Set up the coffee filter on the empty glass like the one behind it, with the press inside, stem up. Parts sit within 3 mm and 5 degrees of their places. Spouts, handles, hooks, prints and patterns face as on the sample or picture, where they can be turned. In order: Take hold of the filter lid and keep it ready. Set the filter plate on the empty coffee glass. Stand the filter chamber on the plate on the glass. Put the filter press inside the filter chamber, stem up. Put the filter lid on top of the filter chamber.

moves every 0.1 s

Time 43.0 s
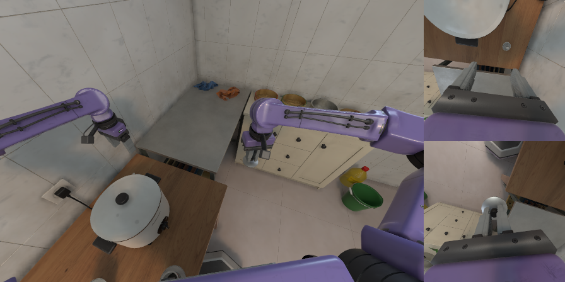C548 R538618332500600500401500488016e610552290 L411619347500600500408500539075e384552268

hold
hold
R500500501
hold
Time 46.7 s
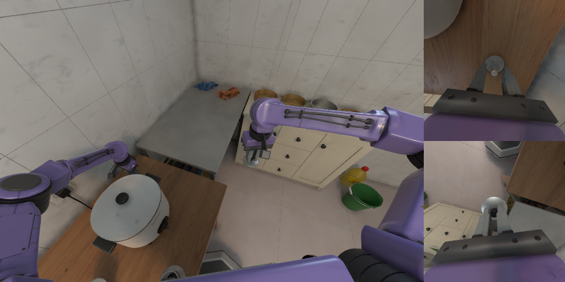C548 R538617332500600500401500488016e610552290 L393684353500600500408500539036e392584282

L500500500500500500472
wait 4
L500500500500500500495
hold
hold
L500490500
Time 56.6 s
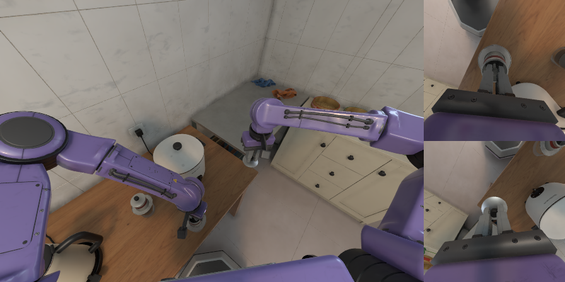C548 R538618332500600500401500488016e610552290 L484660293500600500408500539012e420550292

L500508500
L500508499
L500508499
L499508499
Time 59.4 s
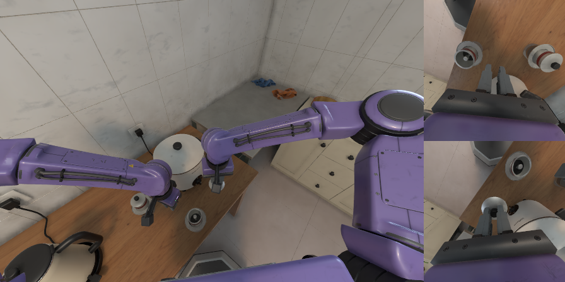C548 R503629311501600500401501488016e584547305 L460643298500600500408500539016e396542276

R447525454e440502515 L426490514e443516443
R451530453e440506512 L429493513e452517446
R456534455e441510510 L435494512e461520450
R466538463e450515508 L447496510
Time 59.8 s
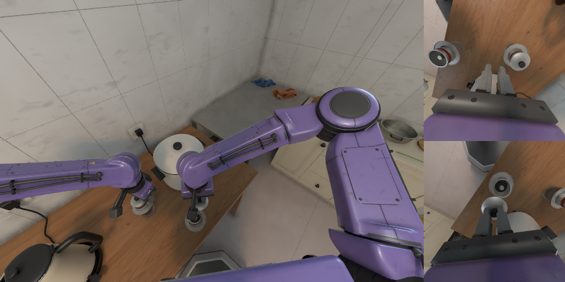C548 R488638298501600500401501488016e566548309 L439641302501600500408501539016e380547259

R477539473e460518506 L460497508
R487534484e474518505 L476498505
R495527492e485515504 L488499503
R499518497
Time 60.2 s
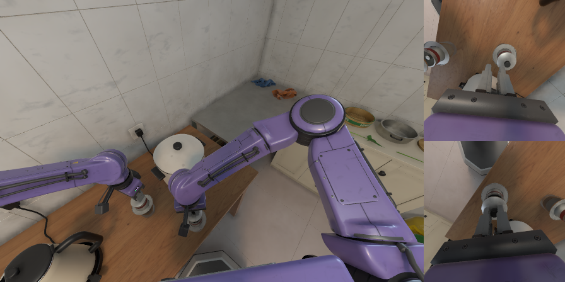C548 R484647293500600500401500488016e556553311 L431640304501600500408500539016e375551252

R500512499
hold
hold
hold
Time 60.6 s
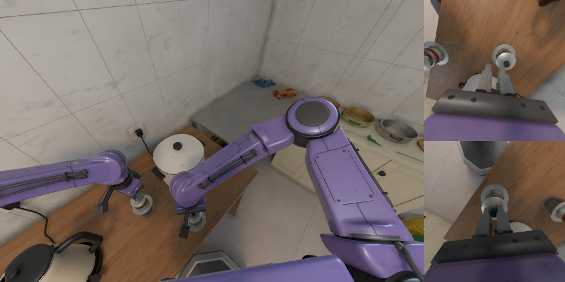C548 R483650292500600500401500488016e554554311 L431640304500600500408500539016e375551252

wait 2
R500502500
R499504500
R499506500
R499507500
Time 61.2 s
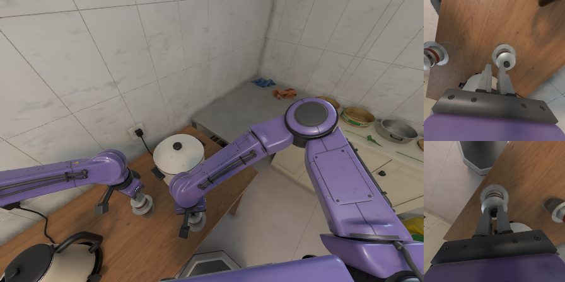C548 R483651292500600500401500488016e554555311 L431640304500600500408500539016e374551252

R500507500
R500507500
R500507500
R500507500
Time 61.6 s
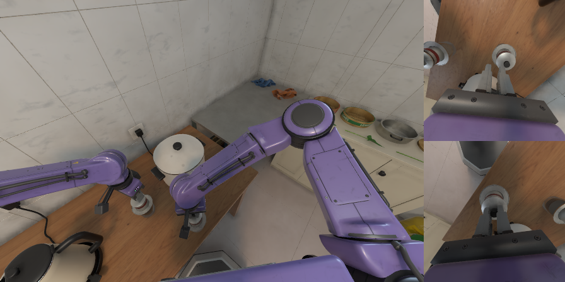C548 R483653292500600500401500488016e553556311 L431640304500600500408500539016e374551252

hold
hold
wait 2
R500500500500500500520
hold
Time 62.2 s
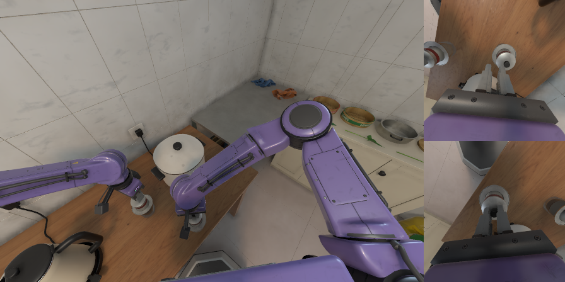C548 R483655292500600500401500488016e553557312 L431640304500600500408500539016e374551252

hold
hold
hold
hold
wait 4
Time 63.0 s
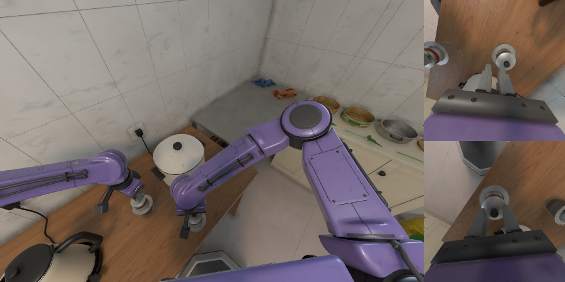C548 R483655292500600500401500488036e553557312 L431640304500600500408500539016e374551252

R501492500500500500540e505498500 L500500500500500500540
R501482499500500500540 L500500500500500500540
R504468498500500500540 L500500500500500500540
R508457495500500500525e517474493 L500499500500500500540
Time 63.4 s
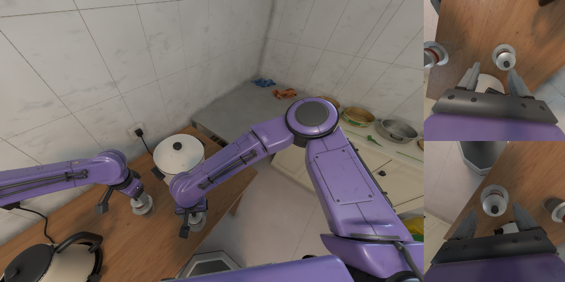C548 R484649292500600500401500488091e554555311 L431640304500600500408500539076e374551251

R516455490e524471491 L500499500500500500533
R522458485e528472490
R523468484e525478491
R520478487
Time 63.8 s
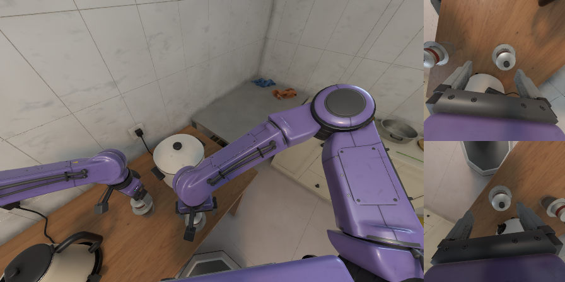C548 R489637288500600500401500488094e562546308 L431640304500600500408500539094e374551252

R513487492
hold
hold
hold
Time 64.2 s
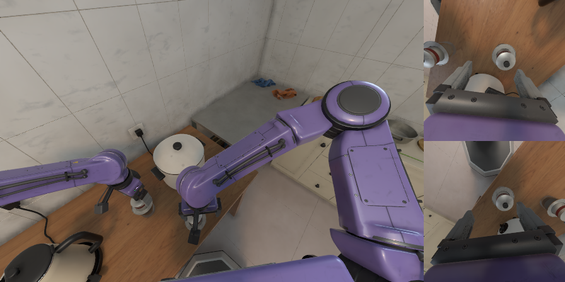C548 R492635287500600500401500488094e565544307 L431640304500600500408500539094e374551251

hold
hold
hold
hold
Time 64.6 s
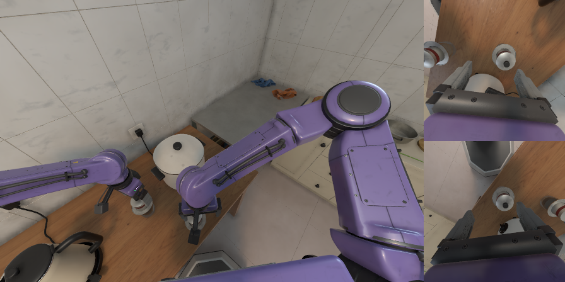C548 R492635287500600500401500488094e565544307 L431640304500600500408500539094e374551251

hold
hold
hold
hold
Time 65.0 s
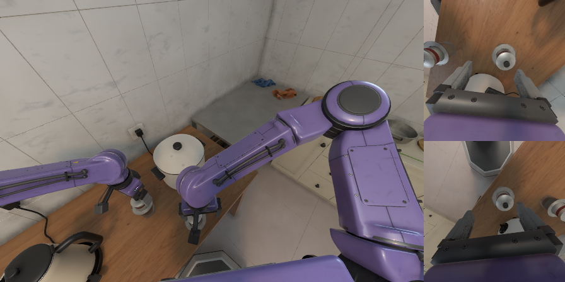C548 R492635287500600500401500488094e565544307 L431640304500600500408500539094e374551251

done
